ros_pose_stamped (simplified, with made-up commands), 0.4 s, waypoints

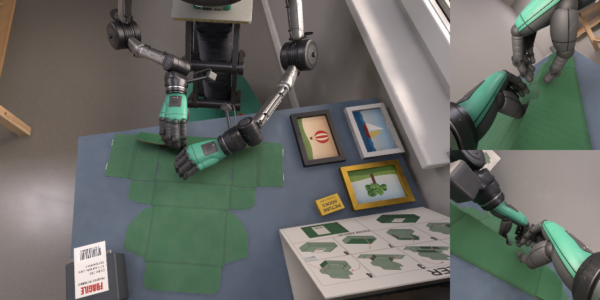R 540 -39 881, 60 5 -80, 80 7 60, 19, tips 15 30 124, 21 63 124, 4 66 125, -13 66 122, -28 69 109. L 601 -27 845, 24 -49 -84, -37 75 -54, 19, tips 15 -31 123, 21 -64 125, 4 -64 125, -12 -65 122, -28 -67 109. Base. Camera 881 113 1626, -40 -3 -92, -8 100 0
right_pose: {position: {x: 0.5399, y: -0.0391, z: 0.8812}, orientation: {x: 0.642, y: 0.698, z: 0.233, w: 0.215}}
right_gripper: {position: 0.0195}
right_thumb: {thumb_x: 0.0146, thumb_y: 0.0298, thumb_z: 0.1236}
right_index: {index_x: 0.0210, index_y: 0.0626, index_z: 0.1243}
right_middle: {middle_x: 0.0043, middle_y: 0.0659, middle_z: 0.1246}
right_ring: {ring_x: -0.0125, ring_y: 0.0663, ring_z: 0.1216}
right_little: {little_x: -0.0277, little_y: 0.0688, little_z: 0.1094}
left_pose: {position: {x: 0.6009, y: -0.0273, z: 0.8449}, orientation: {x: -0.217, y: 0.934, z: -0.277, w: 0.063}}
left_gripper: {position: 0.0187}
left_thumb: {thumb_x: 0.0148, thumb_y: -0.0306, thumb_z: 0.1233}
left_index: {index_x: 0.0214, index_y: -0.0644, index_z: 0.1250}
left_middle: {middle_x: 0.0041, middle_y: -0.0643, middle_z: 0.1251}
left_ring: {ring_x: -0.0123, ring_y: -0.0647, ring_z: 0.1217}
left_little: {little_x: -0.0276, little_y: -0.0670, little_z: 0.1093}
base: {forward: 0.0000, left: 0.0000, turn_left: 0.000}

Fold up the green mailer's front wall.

right_pose: {position: {x: 0.5443, y: -0.0393, z: 0.8776}, orientation: {x: 0.641, y: 0.699, z: 0.233, w: 0.217}}
right_gripper: {position: 0.0258}
right_thumb: {thumb_x: 0.0148, thumb_y: 0.0255, thumb_z: 0.1250}
right_index: {index_x: 0.0210, index_y: 0.0661, index_z: 0.1252}
right_middle: {middle_x: 0.0042, middle_y: 0.0659, middle_z: 0.1247}
right_ring: {ring_x: -0.0125, ring_y: 0.0666, ring_z: 0.1216}
right_little: {little_x: -0.0277, little_y: 0.0692, little_z: 0.1094}
left_pose: {position: {x: 0.5996, y: -0.0251, z: 0.8345}, orientation: {x: -0.214, y: 0.936, z: -0.273, w: 0.058}}
left_gripper: {position: 0.0423}
left_thumb: {thumb_x: 0.0150, thumb_y: -0.0075, thumb_z: 0.1263}
left_middle: {middle_x: 0.0040, middle_y: -0.0638, middle_z: 0.1250}
left_ring: {ring_x: -0.0124, ring_y: -0.0649, ring_z: 0.1217}
left_little: {little_x: -0.0275, little_y: -0.0667, little_z: 0.1093}
base: {forward: 0.0002, left: -0.0001, turn_left: 0.000}
